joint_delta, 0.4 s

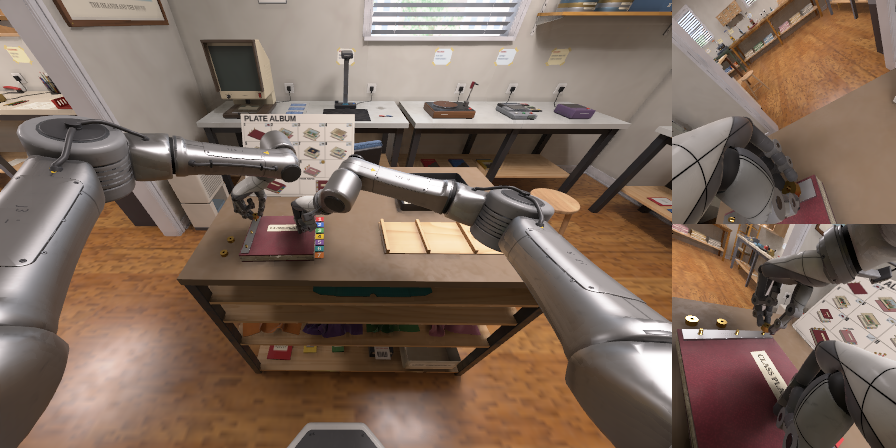R joints 73 31 -65 86 -118 51 -146, 634 107 44, 0 18 -98, 76 63 11, 0, tips 22 48 87, 18 53 135, 7 47 80, -11 44 72. L joints 90 45 -94 88 88 -106 162, 687 260 67, 0 0 -100, 21 -98 0, 12, tips 16 -34 134, 26 -62 135, 7 -62 135, -11 -46 60. Torso joints 692. Base. Head 0 42. Camera 138 0 517, 74 0 -67, 0 -100 0

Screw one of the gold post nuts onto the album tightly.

R497496497493500498497500t500500501i497514503m499500499r500500500 L508499486498507510498488t501488497i499504498m499506498r500500500 T498 B500500500 E501500
